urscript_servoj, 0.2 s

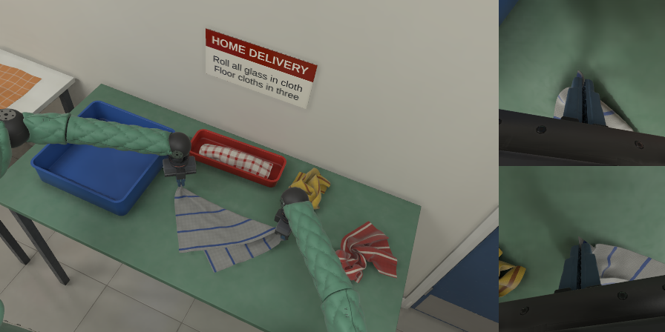R joints 80 51 -92 92 83 -81 -48, 836 -339 903, 0 0 -100, -100 0 0, 2. L joints 85 32 -98 91 85 -79 -80, 837 89 904, 0 0 -100, 65 -76 0, 2. Torso joints 717. Camera 115 -472 2140, 58 24 -78, 47 -88 8
servoj([1.3981, 0.8891, -1.5972, 1.6112, 1.4498, -1.4113, -0.8373]) # right
rq_move(251) # right
servoj([1.4752, 0.5524, -1.7066, 1.5816, 1.4796, -1.3825, -1.3960]) # left
rq_move(249) # left
set_torso([0.717])

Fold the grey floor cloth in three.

servoj([1.3845, 0.8602, -1.5952, 1.5558, 1.4419, -1.3968, -0.8607]) # right
rq_move(248) # right
servoj([1.4591, 0.5312, -1.7053, 1.5255, 1.4714, -1.3694, -1.4283]) # left
rq_move(248) # left
